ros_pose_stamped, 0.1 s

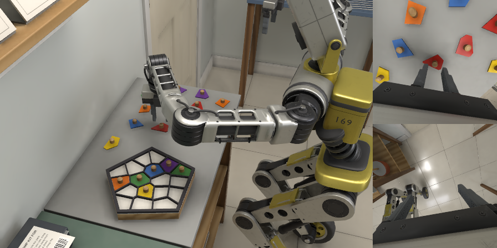R 320 -440 152, 0 0 -100, 0 -100 0, 110. L 494 193 51, 0 0 -100, -92 -39 0, 34. Base. Camera -46 1096 901, 34 -69 -64, -90 -44 0
right_pose: {position: {x: 0.3203, y: -0.4400, z: 0.1524}, orientation: {x: 1.000, y: 0.000, z: 0.000, w: 0.000}}
right_gripper: {position: 0.1100}
left_pose: {position: {x: 0.4936, y: 0.1925, z: 0.0511}, orientation: {x: -0.835, y: 0.550, z: 0.001, w: 0.001}}
left_gripper: {position: 0.0336}
base: {forward: 0.0000, left: 0.0000, turn_left: 0.000}

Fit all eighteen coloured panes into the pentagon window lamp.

right_pose: {position: {x: 0.3202, y: -0.4399, z: 0.1525}, orientation: {x: 1.000, y: 0.000, z: 0.000, w: 0.000}}
left_pose: {position: {x: 0.4945, y: 0.1902, z: 0.0476}, orientation: {x: -0.834, y: 0.551, z: -0.002, w: 0.000}}
